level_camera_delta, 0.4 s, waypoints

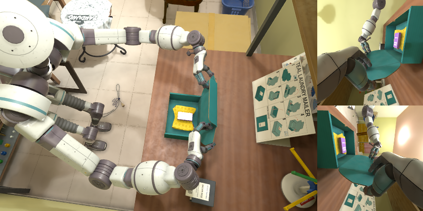R 217 905 250, 79 49 37, -27 -26 93, 57, tips 21 19 153, 30 96 154, 6 96 155. L 257 909 562, 66 50 -56, 50 27 82, 56, tips 21 -19 153, 30 -96 154, 6 -96 154. Base. Camera 1881, -3 91 42, 100 3 0

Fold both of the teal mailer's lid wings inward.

R493504506483527502499t500502500 L492504494518473497501t500501500m500500500 B500500500
